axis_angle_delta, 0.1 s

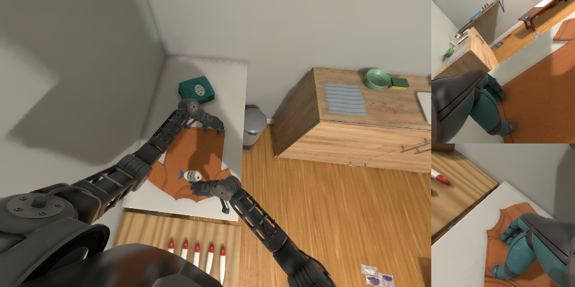R 235 104 16, 0 -1 -100, -37 93 -1, 52, tips 15 13 124, 21 80 125, 4 80 125, -12 81 122. L 540 225 17, 0 -1 -100, -38 92 0, 52, tips 15 -13 124, 21 -80 125, 4 -81 125, -12 -81 122. Base. Camera 209 26 834, 32 17 -93, 47 -88 0

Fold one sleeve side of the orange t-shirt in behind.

right position: 0.0 0.0 -0.2; rotation: -0.98 -0.19 -0.10 0.1; gripper: 5.3; thumb: 0.1 0.0 -0.1; index: 0.0 0.0 0.0; middle: 0.0 0.1 0.0; ring: 0.0 0.0 0.0
left position: -0.1 -0.1 -0.3; gripper: 5.2; thumb: 0.1 0.0 -0.1; index: 0.0 0.0 0.0; middle: 0.0 0.0 0.0; ring: 0.0 0.1 0.0
base: 0.0 0.0 0.0
